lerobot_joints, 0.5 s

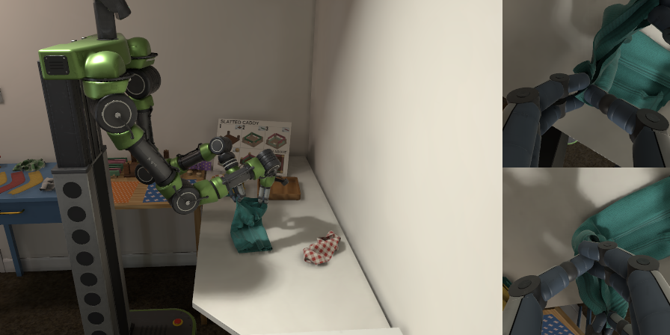R joints -25 24 83 39 -80 136, 557 100 133, -11 15 -98, -28 -95 -11, 0, tips 0 -2 140, 12 1 143, -12 7 145. L joints -15 -6 125 20 -85 137, 451 106 140, 13 11 -99, 52 -85 -3, 0, tips 0 6 141, 12 -5 144, -12 -8 144. Torso joints 645. Base. Camera 427 -1431 914, 5 92 -38, 100 -5 0
{"right_j1.pos": -24.6, "right_j2.pos": 24.4, "right_j3.pos": 82.6, "right_j4.pos": 39.1, "right_j5.pos": -79.9, "right_j6.pos": 136.4, "right_grip.pos": 0, "right_thumb_x.pos": 0.0, "right_thumb_y.pos": -1.5, "right_thumb_z.pos": 140.4, "right_index_x.pos": 11.5, "right_index_y.pos": 1.1, "right_index_z.pos": 143.4, "right_middle_x.pos": -11.5, "right_middle_y.pos": 6.6, "right_middle_z.pos": 145.1, "left_j1.pos": -14.7, "left_j2.pos": -6.4, "left_j3.pos": 125.3, "left_j4.pos": 20.0, "left_j5.pos": -84.5, "left_j6.pos": 136.7, "left_grip.pos": 0, "left_thumb_x.pos": 0.0, "left_thumb_y.pos": 5.5, "left_thumb_z.pos": 141.0, "left_index_x.pos": 11.5, "left_index_y.pos": -5.4, "left_index_z.pos": 143.6, "left_middle_x.pos": -11.5, "left_middle_y.pos": -8.1, "left_middle_z.pos": 144.2, "t1.pos": 645.5, "forward.pos": 0.0, "left.pos": 0.0, "turn_left.pos": 0.0}

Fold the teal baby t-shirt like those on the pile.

{"right_j1.pos": -19.9, "right_j2.pos": 22.0, "right_j3.pos": 86.0, "right_j4.pos": 44.1, "right_j5.pos": -82.5, "right_j6.pos": 133.5, "right_grip.pos": 0, "right_thumb_x.pos": 0.0, "right_thumb_y.pos": 15.2, "right_thumb_z.pos": 130.3, "right_index_x.pos": 11.5, "right_index_y.pos": -12.2, "right_index_z.pos": 136.1, "right_middle_x.pos": -11.5, "right_middle_y.pos": -11.7, "right_middle_z.pos": 135.6, "left_j1.pos": -21.5, "left_j2.pos": -4.7, "left_j3.pos": 124.2, "left_j4.pos": 15.0, "left_j5.pos": -83.3, "left_j6.pos": 141.9, "left_grip.pos": 0, "left_thumb_x.pos": 0.0, "left_thumb_y.pos": -12.4, "left_thumb_z.pos": 130.9, "left_index_x.pos": 11.5, "left_index_y.pos": 9.5, "left_index_z.pos": 135.9, "left_middle_x.pos": -11.5, "left_middle_y.pos": 8.9, "left_middle_z.pos": 136.1, "t1.pos": 645.5, "forward.pos": 0.0, "left.pos": 0.0, "turn_left.pos": 0.0}
